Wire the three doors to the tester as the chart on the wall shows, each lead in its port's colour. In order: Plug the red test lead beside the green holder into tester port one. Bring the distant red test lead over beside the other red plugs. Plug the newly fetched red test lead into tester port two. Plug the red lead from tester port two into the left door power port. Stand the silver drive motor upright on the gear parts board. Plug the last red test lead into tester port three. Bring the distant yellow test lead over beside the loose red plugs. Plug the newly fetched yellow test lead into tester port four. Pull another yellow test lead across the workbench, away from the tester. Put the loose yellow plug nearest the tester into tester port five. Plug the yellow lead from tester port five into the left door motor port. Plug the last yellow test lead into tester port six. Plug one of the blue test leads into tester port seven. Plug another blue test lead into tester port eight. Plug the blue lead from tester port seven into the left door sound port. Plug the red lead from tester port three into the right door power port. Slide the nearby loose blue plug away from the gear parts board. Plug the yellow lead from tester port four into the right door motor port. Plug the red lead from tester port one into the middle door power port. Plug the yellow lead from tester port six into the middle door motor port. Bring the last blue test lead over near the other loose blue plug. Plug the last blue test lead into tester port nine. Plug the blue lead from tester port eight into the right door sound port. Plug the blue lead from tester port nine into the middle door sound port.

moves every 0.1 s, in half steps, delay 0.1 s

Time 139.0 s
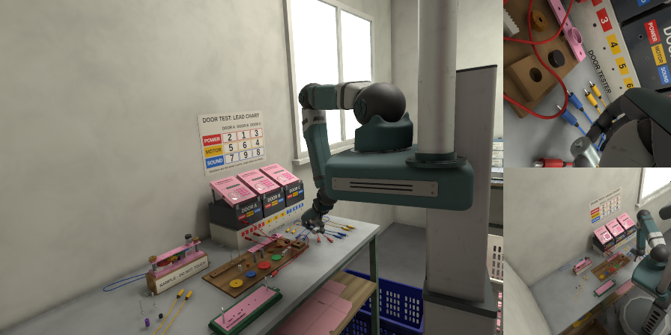C510 R559620514529592527432500574010t518529606i518563608m506544568e561484499

R506488492
R505494496
hold
hold
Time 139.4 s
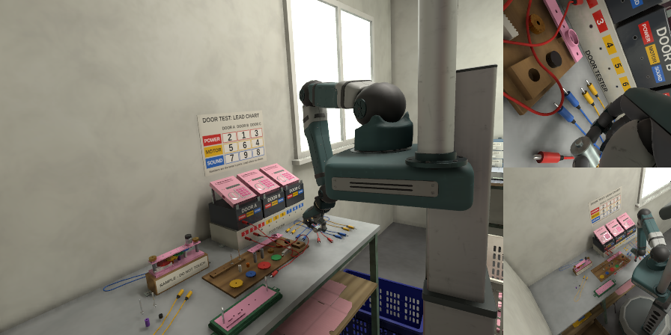C510 R560619513530592527433500574010t518529606i518563608m506544568e562483499

hold
hold
R497496500497506505500
R495492497496514514500
R488484492491528526500m500500499
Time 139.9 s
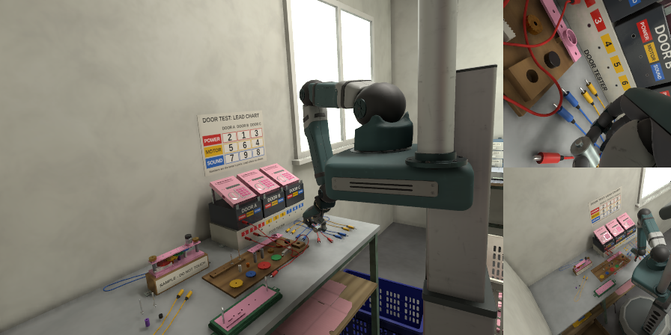C510 R560618512527593524436498577010t518529606i518563608m506544568e562482498

R484476490486540536500
R482472489484550543500
R483472486484554546500t500502499i501497499
R481474485487556549500i501496498m500500499
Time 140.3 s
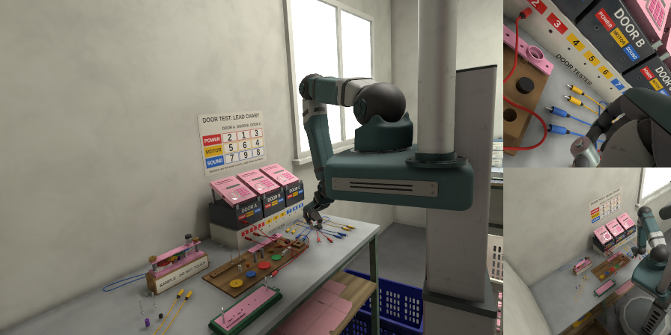C510 R555612509500600507472493596010t518529606i518563608m506544567e562476497

R480476483491554550500t500503498m500500498
R480486483499552554500t500504498i501495498m500500497
R481496482509548556500
R482506479516544561500i501494497m500501498
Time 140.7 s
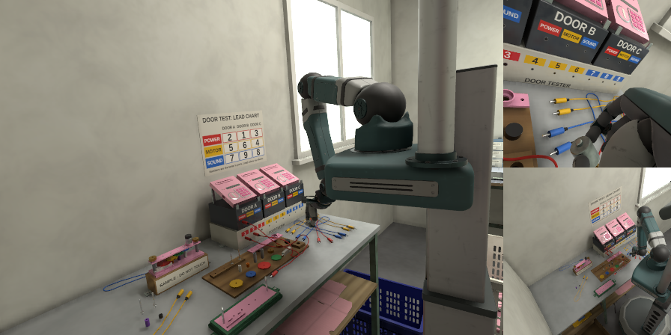C510 R549609505465592515512489599009t518530606i518563608m506544564e560480497

R483510478520540562500
R483512478520534565500
R485512476518530566500
R486514478515524566500
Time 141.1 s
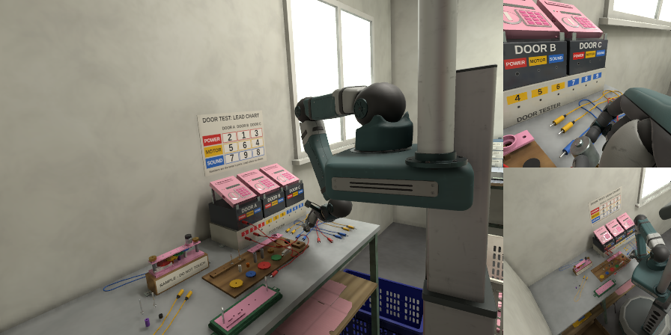C510 R545610502437569535538489592010t518529607i518563608m506545563e556503498

R487514479513518560500
R493510485511512546500
R496506490507506529500i500495498
R499504496503502516500t499501499i500497499
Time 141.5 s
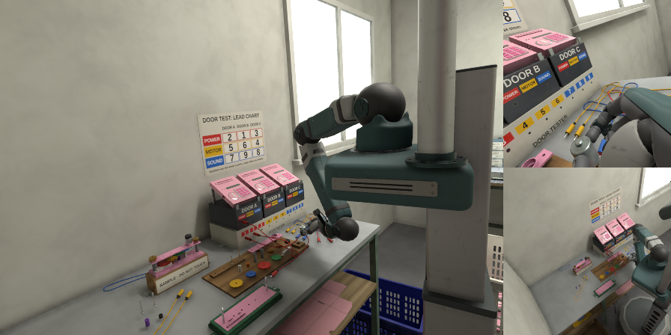C510 R542612499421541546550498587010t518529607i518563608m506545563e554519495

Rm500499501
Rm500499502
R500500500m500499503
hold
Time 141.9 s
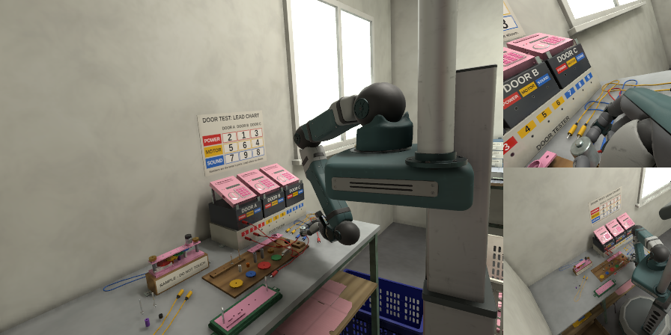C510 R542612499421539546550498587009t517529607i518563608m506544566e554520495

R500508500
R500516500
R501524502
R501528502
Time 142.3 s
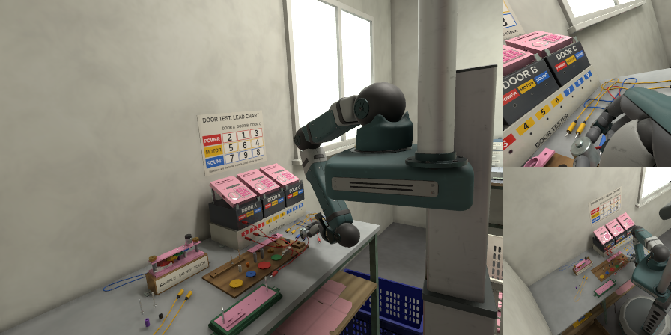C510 R542615499421539546550498587009t517529607i518563608m506544566e554523494

R500528500
R498526501
R494516505
R490506506499498498500
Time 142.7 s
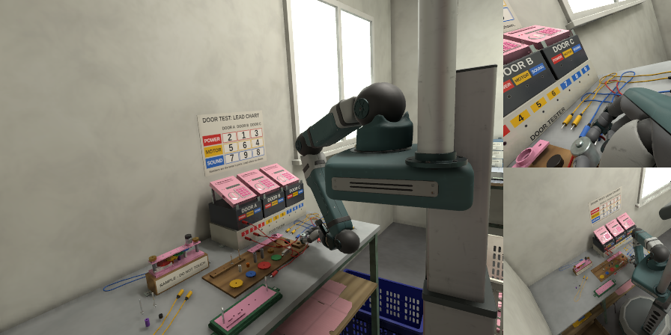C510 R541620500420539546549498587009t517529607i518563608m506544566e554527493

R487500509499496498500
R487498506
R491498505500498500500
R493500504t501502499i501496499m500500501
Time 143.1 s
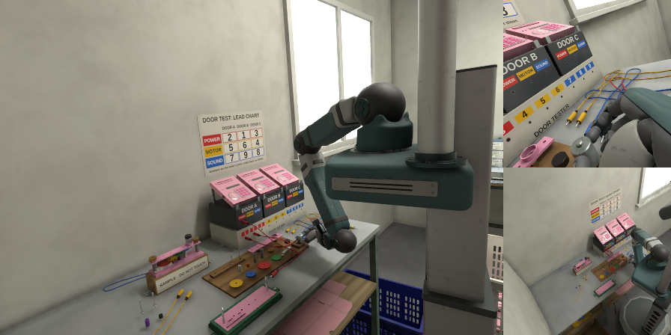C510 R539620501420540544548498588009t517529607i518563608m506544566e552525493

R493500504500498500500
R493500504
R493500504500498500500
R493500504
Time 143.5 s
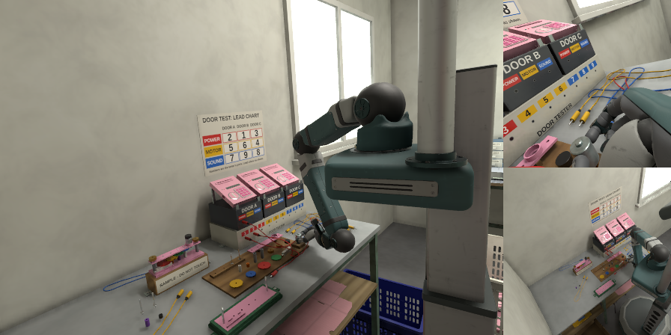C510 R538620502419540543547498588009t518529607i518563608m506544567e551525493

hold
hold
hold
hold
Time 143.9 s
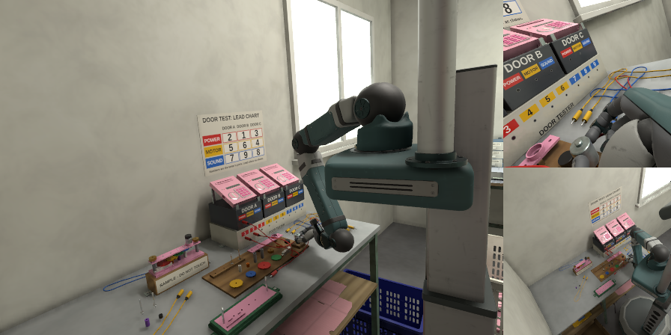C510 R537620502419540543546498589009t518529607i518563608m506544567e551524493

hold
R500502500
R500504500
hold
R500502500
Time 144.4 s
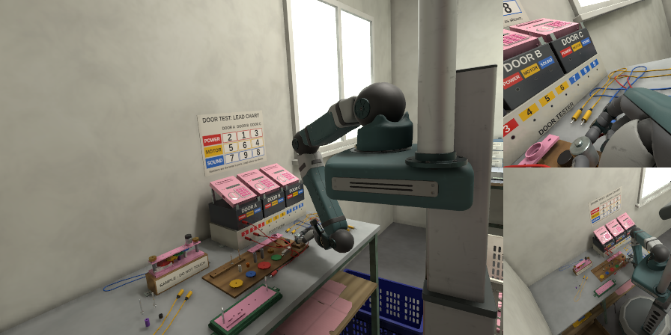C510 R537620502419540543546498589009t518529607i518563608m506544567e551525493

R500504500
hold
R500502500
R500502500
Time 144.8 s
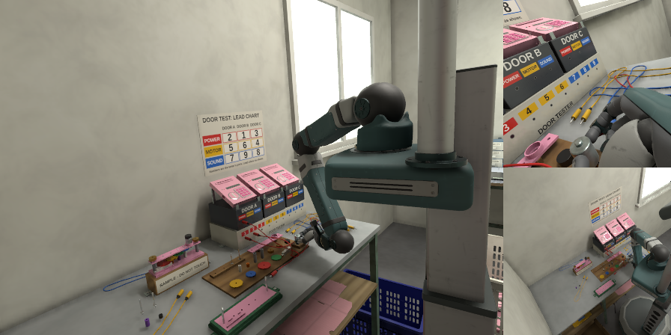C510 R537621502419540543546498589009t518529607i518563608m506544567e551525492

hold
hold
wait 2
R500502500
R500504500m500500501
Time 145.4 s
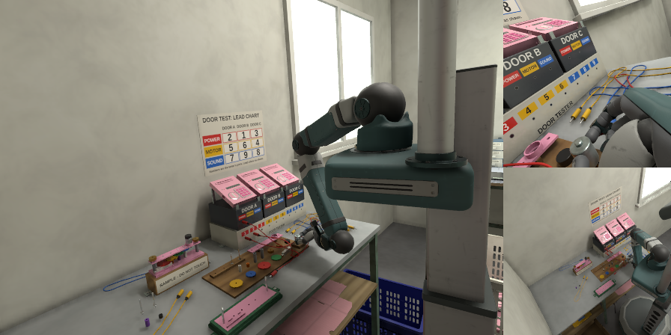C510 R537621502419540543546498589009t518529607i518563608m506544567e551526492

R500504500
R500504500
hold
R500502500
